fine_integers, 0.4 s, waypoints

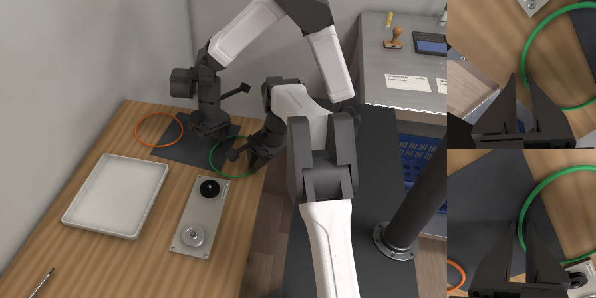R 383 -250 17, 0 17 -99, -80 59 10, 14. L 276 -157 21, 15 -9 -98, 82 -54 17, 16. Camera 194 410 707, 19 -66 -73, -97 -24 -3
38289,-25030,1676,-13708,27336,2347,1422,27636,-15681,2057,26323,14159,1359,1557

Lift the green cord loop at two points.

38392,-25019,1561,-13703,27304,2329,1423,27624,-15595,1361,26363,14184,1379,1558
